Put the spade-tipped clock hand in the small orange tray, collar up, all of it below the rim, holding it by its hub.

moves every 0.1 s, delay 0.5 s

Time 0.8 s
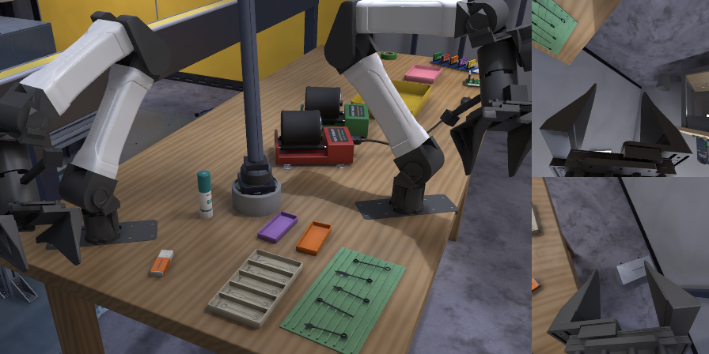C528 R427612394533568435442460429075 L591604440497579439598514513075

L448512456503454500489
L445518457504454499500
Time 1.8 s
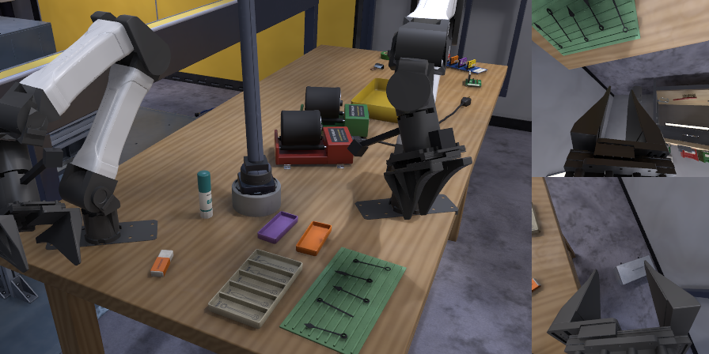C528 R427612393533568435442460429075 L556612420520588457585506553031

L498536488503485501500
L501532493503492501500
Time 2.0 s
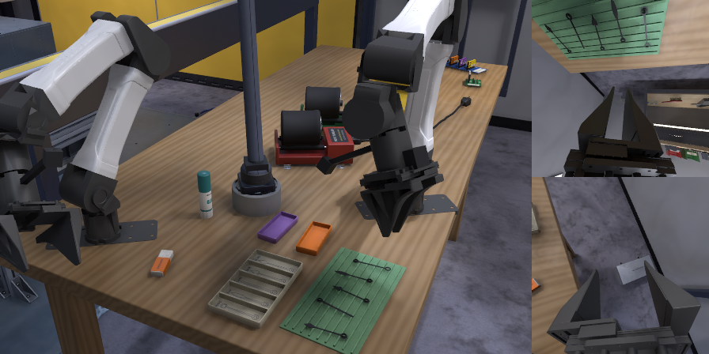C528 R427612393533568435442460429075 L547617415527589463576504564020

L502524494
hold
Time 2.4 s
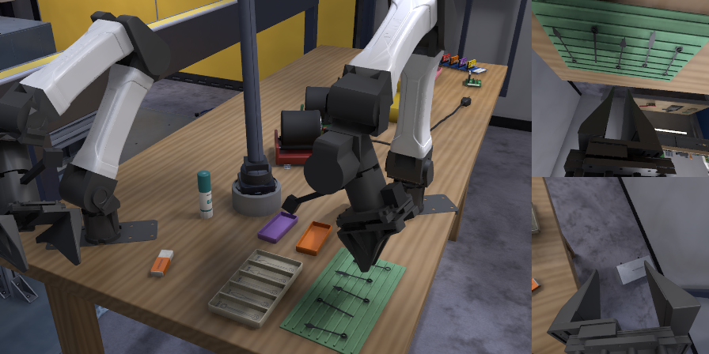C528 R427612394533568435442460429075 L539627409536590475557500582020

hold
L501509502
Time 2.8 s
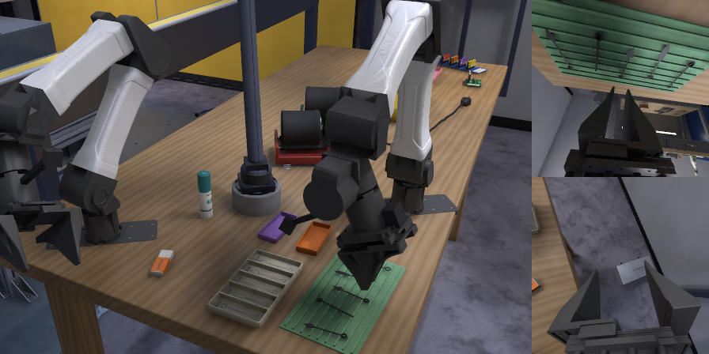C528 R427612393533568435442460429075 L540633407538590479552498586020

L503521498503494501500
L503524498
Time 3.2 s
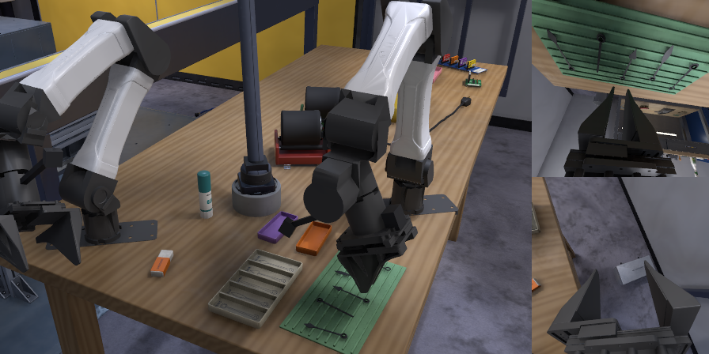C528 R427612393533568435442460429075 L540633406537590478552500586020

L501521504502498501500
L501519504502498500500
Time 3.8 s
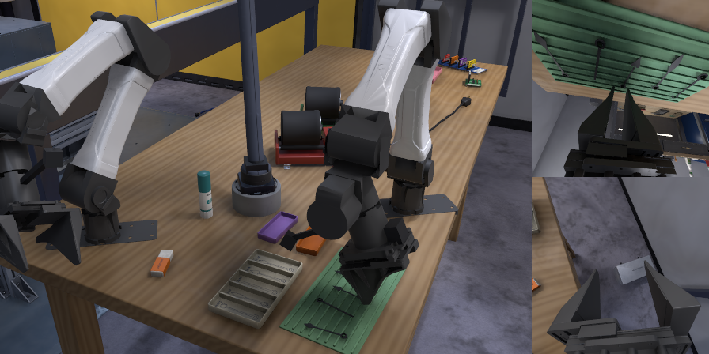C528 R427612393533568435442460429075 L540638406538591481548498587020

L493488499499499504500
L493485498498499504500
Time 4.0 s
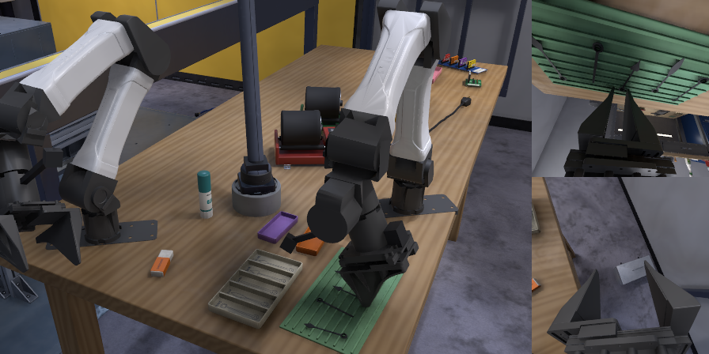C528 R427612393533568435442460429075 L540639406538591481548498588020

L493487498
L495498500500499503500
L496509502501499501500
L498514503
L499516503502499500500
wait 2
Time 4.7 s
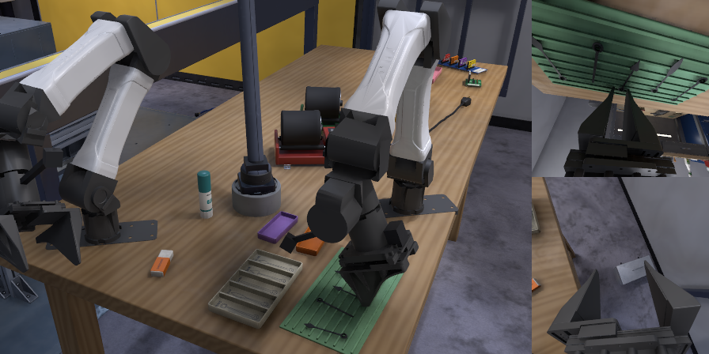C528 R427612393533568435442460429075 L540639406538591482548498588020

L501515505
hold
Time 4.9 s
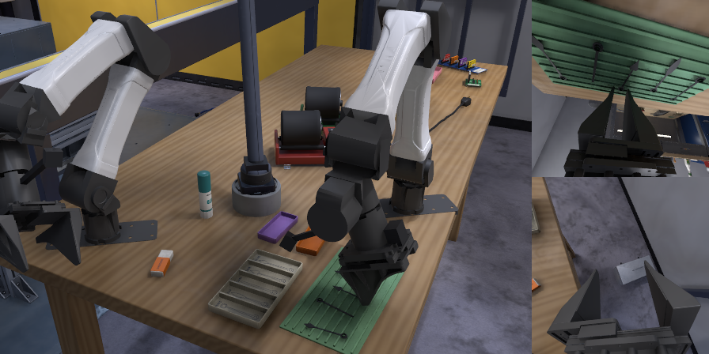C528 R427612393533568435442460429075 L540639406537591482548498588020

hold
L501515505503499499497
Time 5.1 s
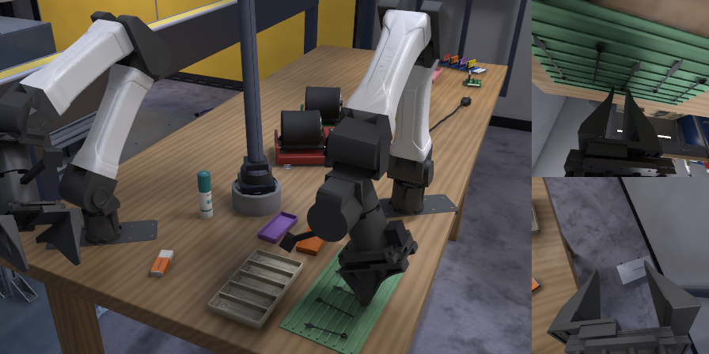C528 R427612393533568435442460429075 L540639406537591481548499588020

hold
L500515504503499499497
hold
L500515503502499500497
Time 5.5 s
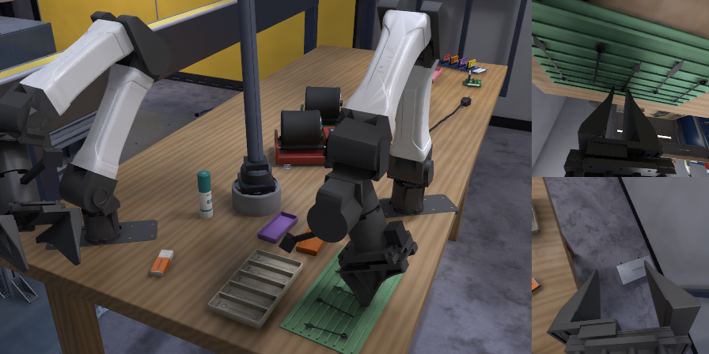C528 R427612393533568435442460429075 L540639406537591481548499588020

hold
L499515502502499500497
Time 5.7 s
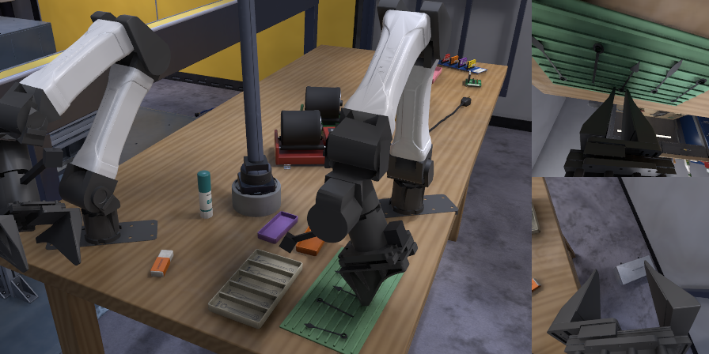C528 R427612393533568435442460429075 L540639406537591481548498588017

hold
L498506501501500500500
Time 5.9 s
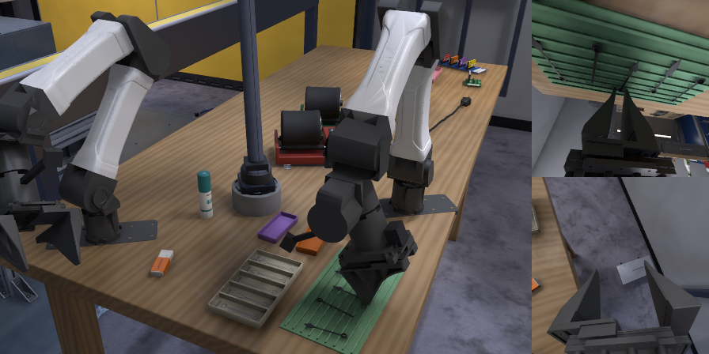C528 R427612393533568435442460429075 L540639406537591482548498588015

L498491499499500501500
L496479499499503502500
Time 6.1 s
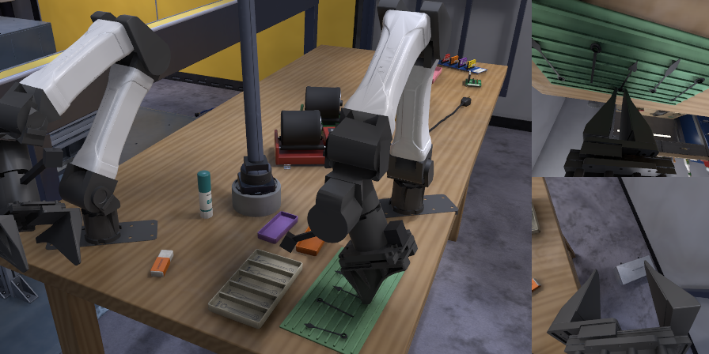C528 R427612393533568435442460429075 L540639407537591482548498588012

L493470501499508502500
L490466503498513502500
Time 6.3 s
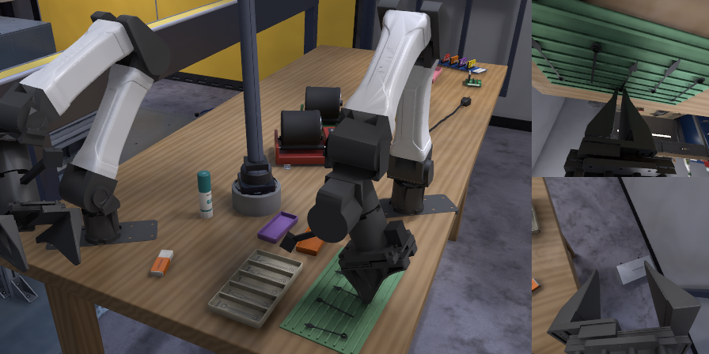C528 R427612393533568435442460429075 L540639407537591482548498588009

L487467505497517503500
L487473507497518504500
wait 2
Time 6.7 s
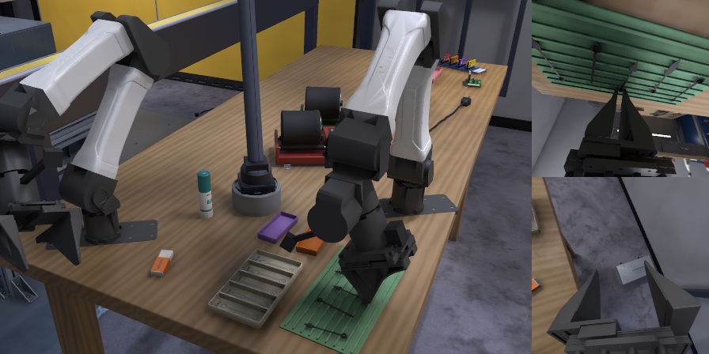C528 R427612393533568435442460429075 L540639407538591482548497588009

L497496505
hold
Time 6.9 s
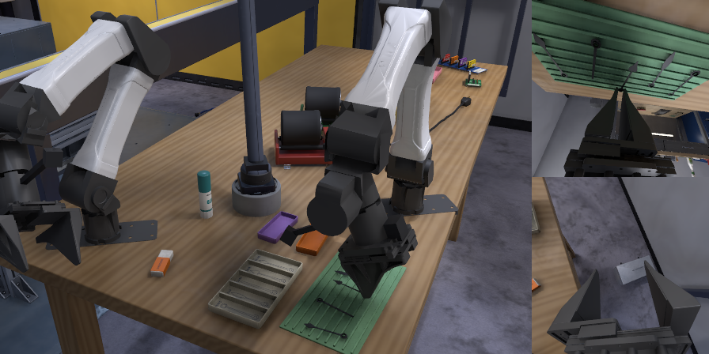C528 R427612393533568435442460429075 L539636407536591480551498586009

L495497506500507501500
L490492509498513502500
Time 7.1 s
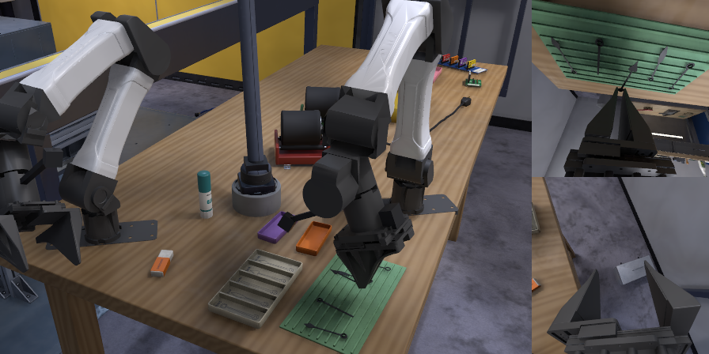C528 R427612393533568435442460429075 L538632407533591476558501582009

L486489515497521502500
L483487521497526502500
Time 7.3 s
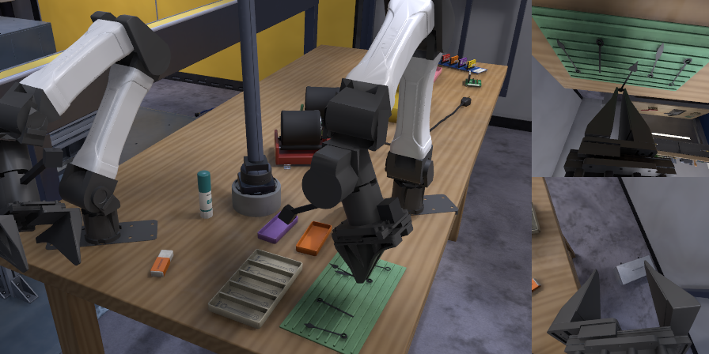C528 R427612393533568435442460429075 L537630408532591474561501579009

L482487526497530502500
L483490530498531501500
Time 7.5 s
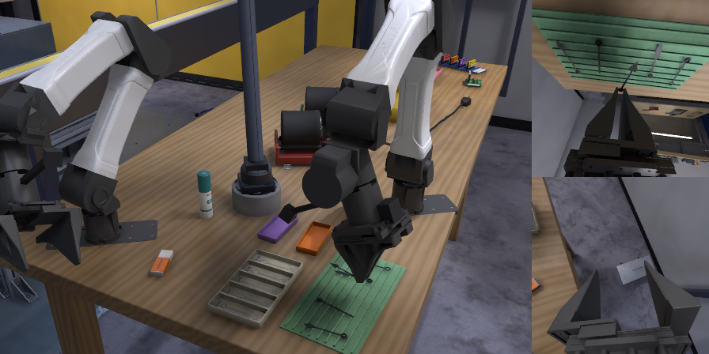C528 R427612394533568435442460429075 L537630408532591474562501579009

L483494532499532501500
L482496534499532500500
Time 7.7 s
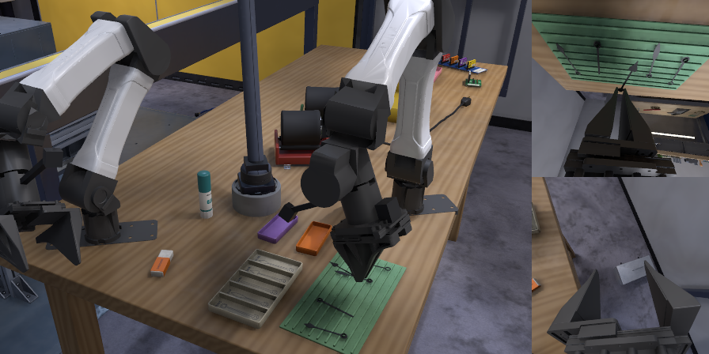C528 R427612394533568435442460429075 L537630409531591473564500577009

L481498535499532500500
L479499535499532501500
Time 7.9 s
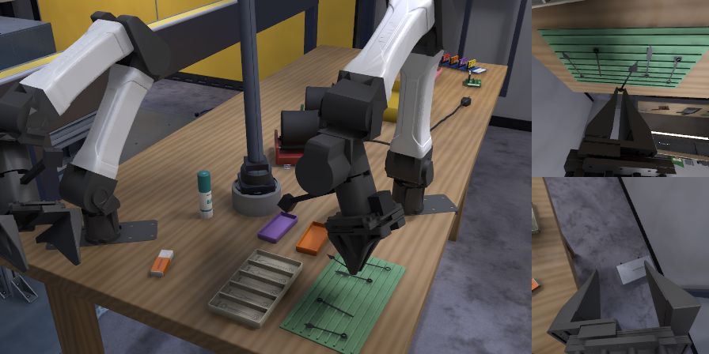C528 R427612393533568435442460429075 L535628411527591469572502570009

L479501536499532501500
L480503535499532501500
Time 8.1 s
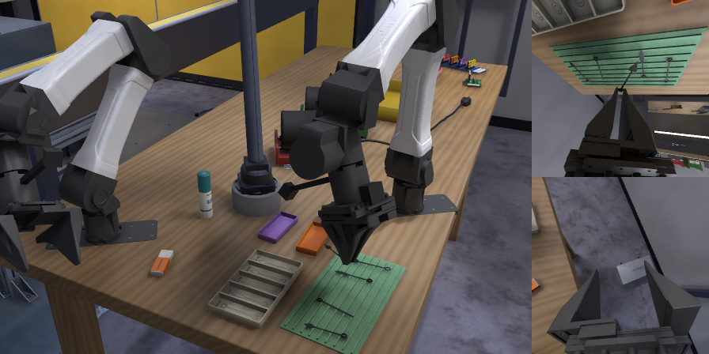C528 R427612393533568435442460429075 L532627415523591464580503560009

L480505535499532501500
L480507533499533501500
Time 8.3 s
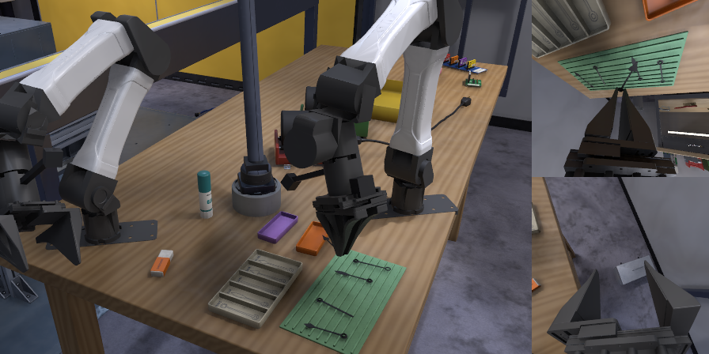C528 R427612393533568435442460429075 L530626419518591462587503549009

L481508531499533501500
L482509529498532501500
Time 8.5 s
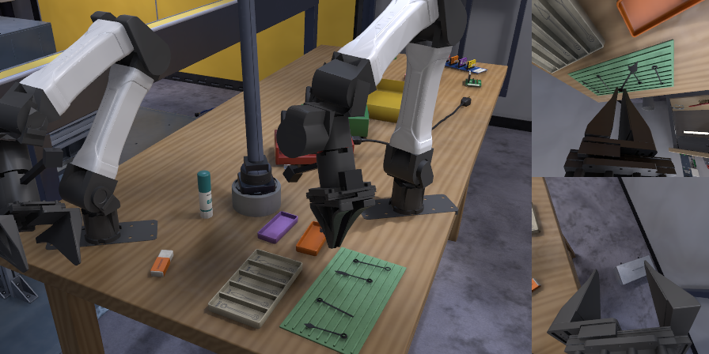C528 R427612393533568435442460429075 L528626424513590459593503536009

L485509526498531502500
L487509522498528502500
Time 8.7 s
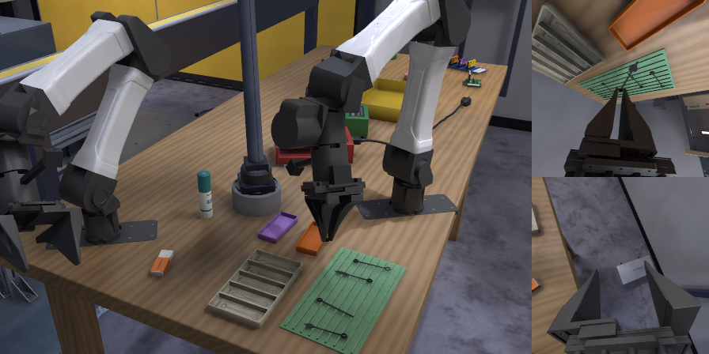C528 R427612393533568435442460429075 L525626429508590457597503524009

L491510518499524501500
L494511514500519500500
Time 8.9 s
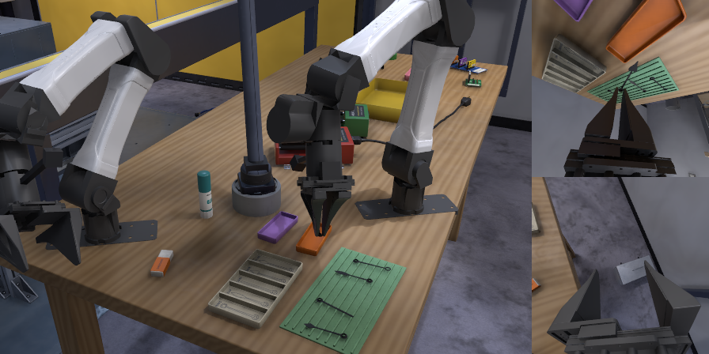C528 R427612393533568435442460429075 L523627434502590457599503510009

L496510511500514500500
hold
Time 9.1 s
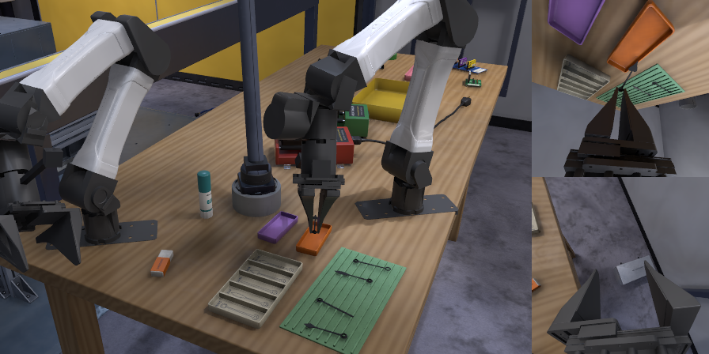C528 R427612393533568435442460429075 L521629438496590457600502497009

hold
hold
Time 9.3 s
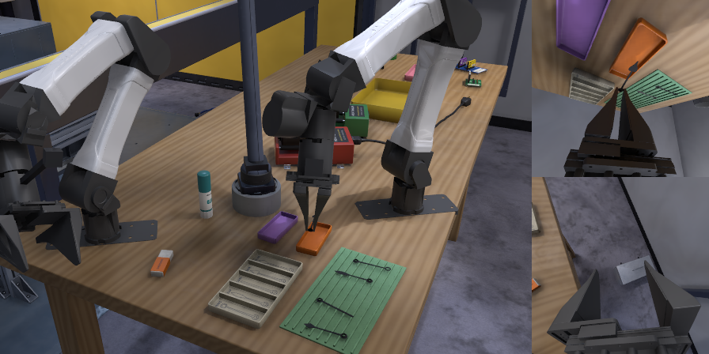C528 R427612393533568435442460429075 L520630441491590457599502485009

hold
L499509500501502501500
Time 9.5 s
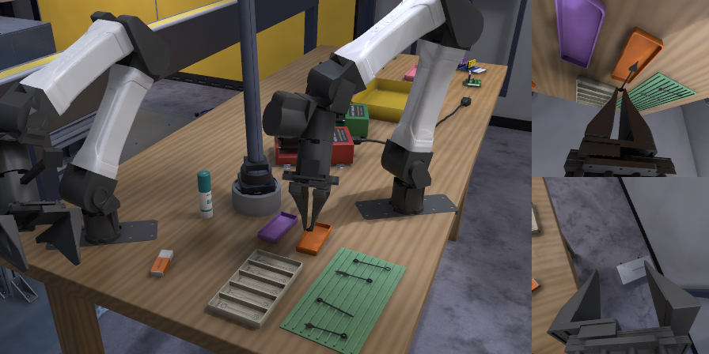C528 R427612393533568435442460429075 L519631442488590458597502477009

L500516498502502500500
L501520496502501500500
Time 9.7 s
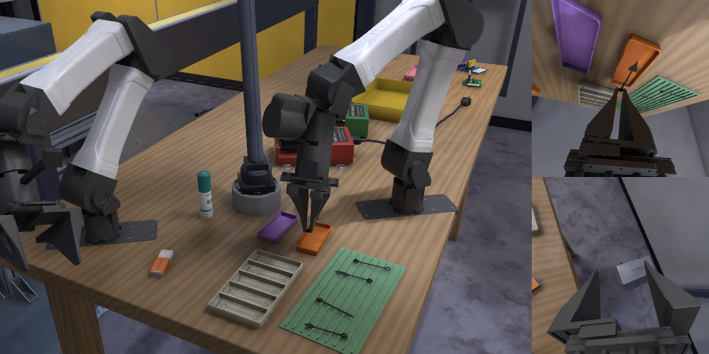C528 R427612393533568435442460429075 L519632443488590458596501474009

L502522496
L502523497
L502521499502501500500
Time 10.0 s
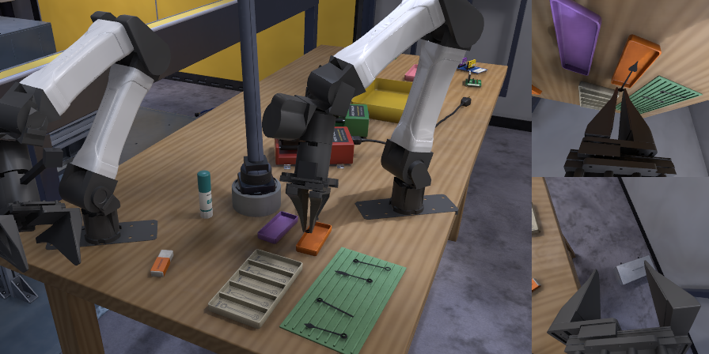C528 R427612393533568435442460429075 L519632443487590458596501473009

L503519501502501500500
L504516502502501499500
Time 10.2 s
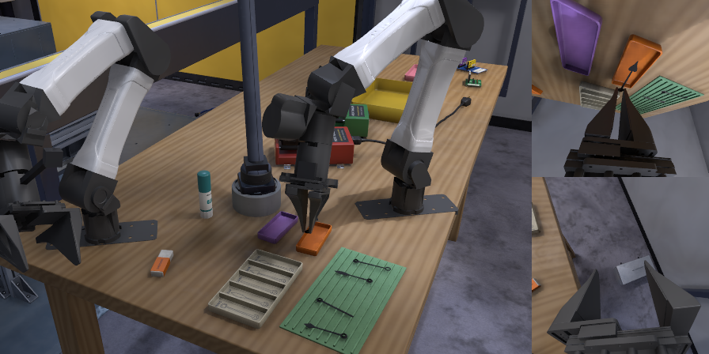C528 R427612393533568435442460429075 L519633443487590458596502473009

L504513502
hold
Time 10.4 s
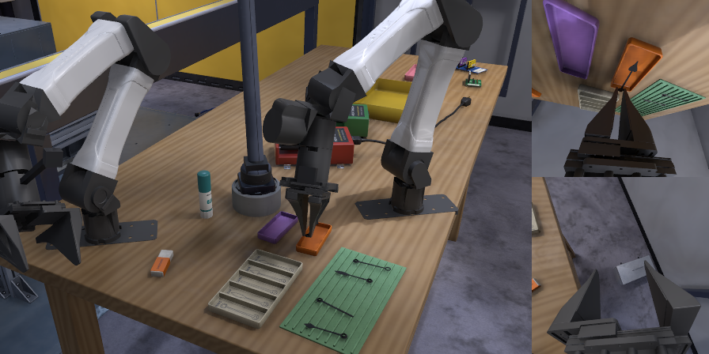C528 R427612394533568435442460429075 L519635443487590459596501473009

hold
hold
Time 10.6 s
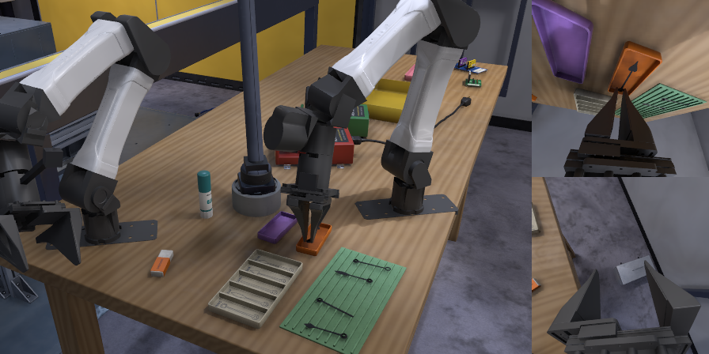C528 R427612393533568435442460429075 L520638442487590459596501473009

L506511504503500498505
hold
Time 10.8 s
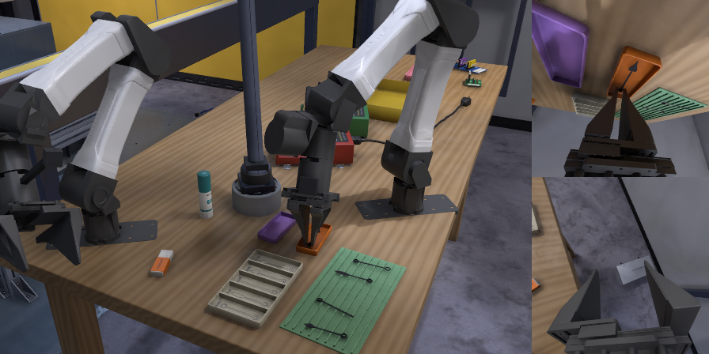C528 R427612393533568435442460429075 L520639442487591459596501472009

hold
hold
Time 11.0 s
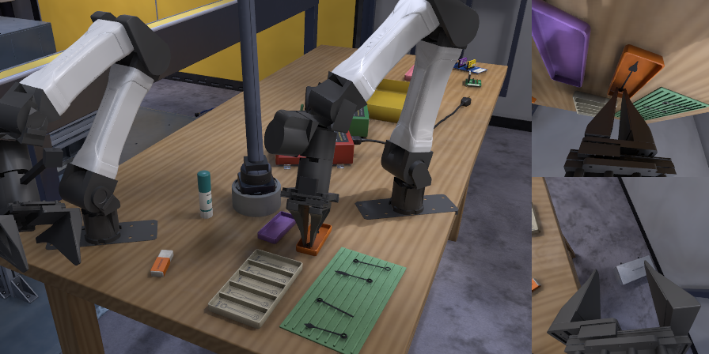C528 R427612393533568435442460429075 L520639442486590459596502472009

L508509505
L509497506
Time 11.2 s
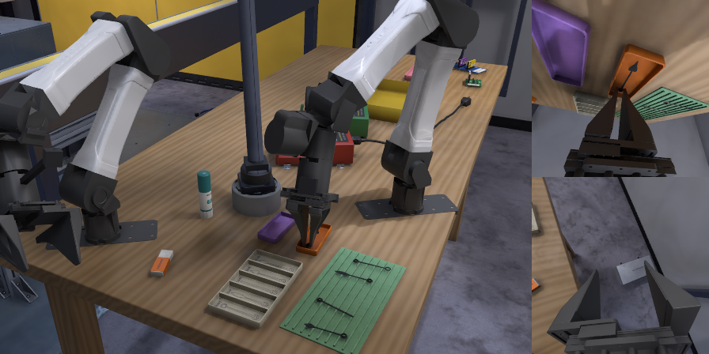C528 R427612393533568435442460429075 L519639442486590459596502472009

L511483507504500496500
L515469509504500495500
L519455512505500494516
L518440510502499496500
L519434511500498497524
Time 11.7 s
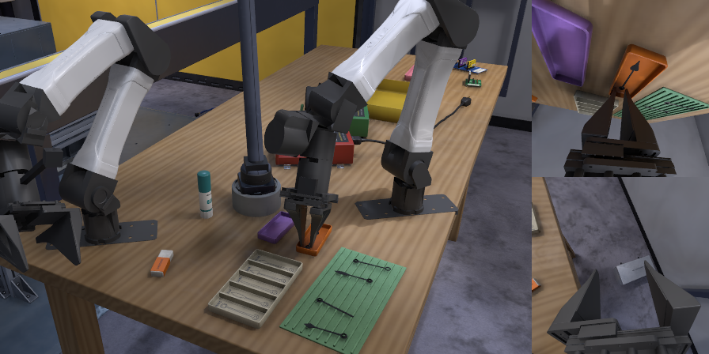C528 R427612393533568435442460429075 L519639442485590459596503472014

L523438515499498498500
L527447519499498499505
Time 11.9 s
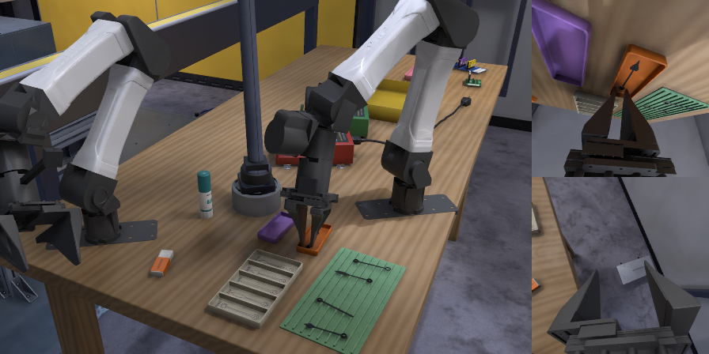C528 R427612393533568435442460429075 L520639442487590459596502472014

L526458519498498500500
L522468516498499502500
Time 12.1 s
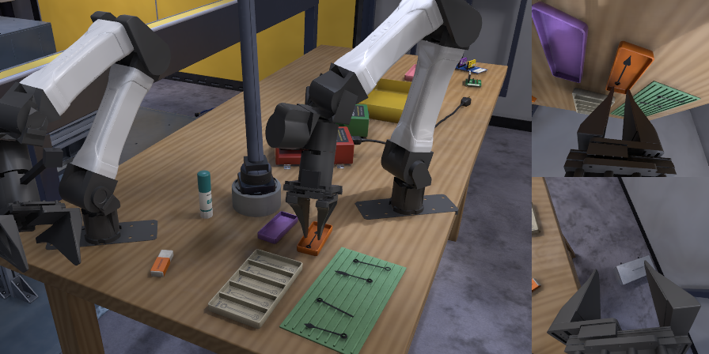C528 R427612393533568435442460429075 L522634443489591461596500472030

L516478511
L510486505498499501500
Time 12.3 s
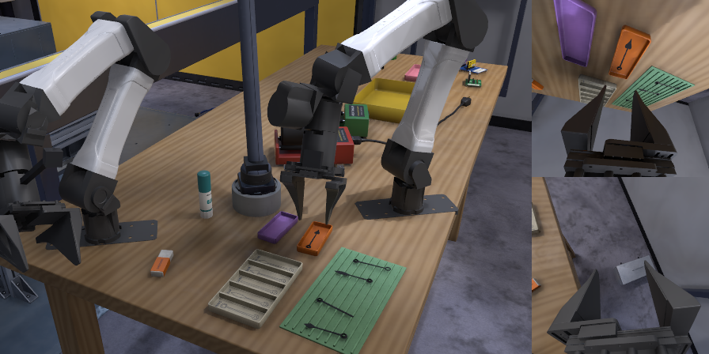C528 R427612393533568435442460429075 L522625443487591460596501472045

L505490502
hold
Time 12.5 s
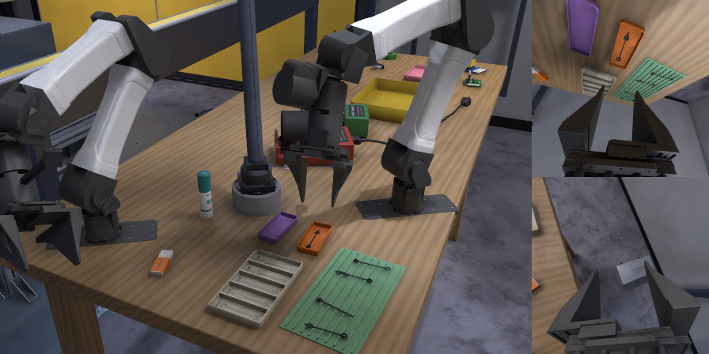C528 R427612393533568435442460429075 L524617445486590459596502472050

hold
L499493499498499501500
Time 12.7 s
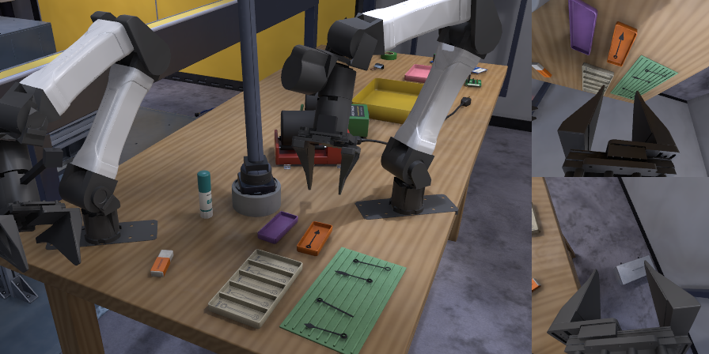C528 R427612393533568435442460429075 L528614447485590458596503472050

hold
hold
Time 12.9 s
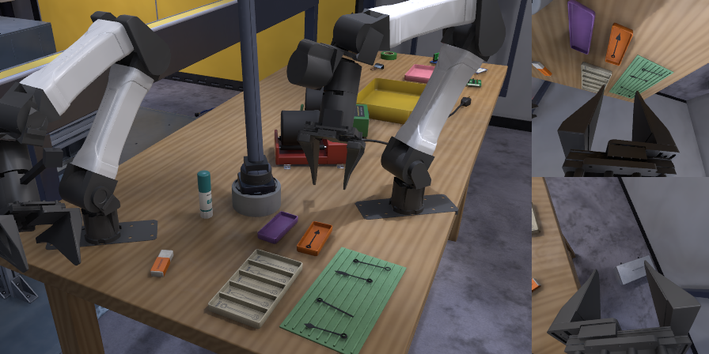C528 R427612393533568435442460429075 L529612448485590458596503472050

hold
hold
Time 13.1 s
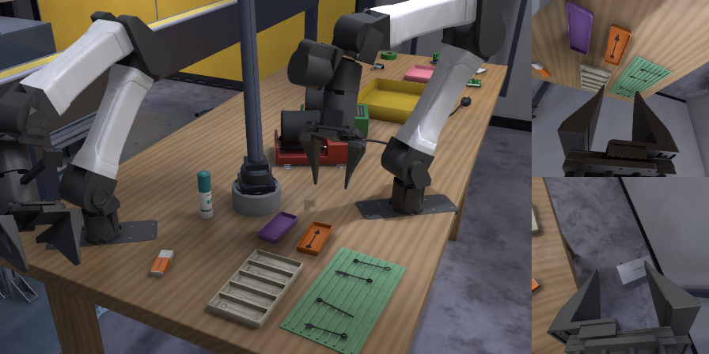C528 R427612393533568435442460429075 L529612449486590459596502472050

hold
hold
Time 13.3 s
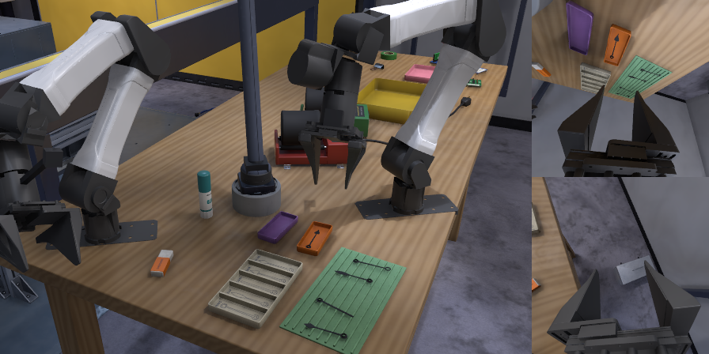C528 R427612393533568435442460429075 L530612449486590459596502472050

hold
hold
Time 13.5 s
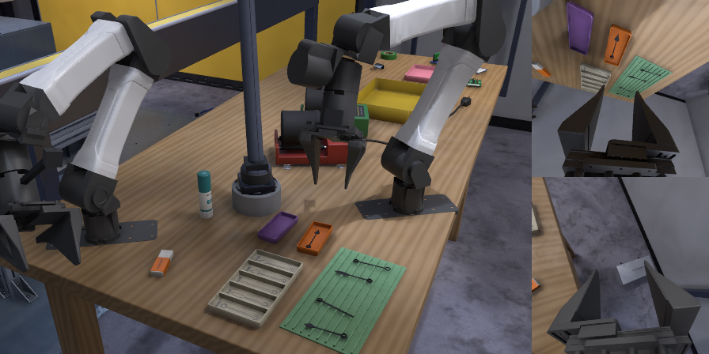C528 R427612393533568435442460429075 L529612449486590458596502473050

hold
hold
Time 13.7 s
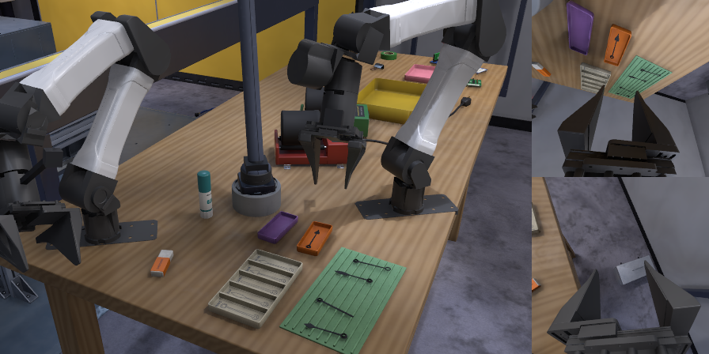C528 R427612393533568435442460429075 L529612449486590458596502473050

done
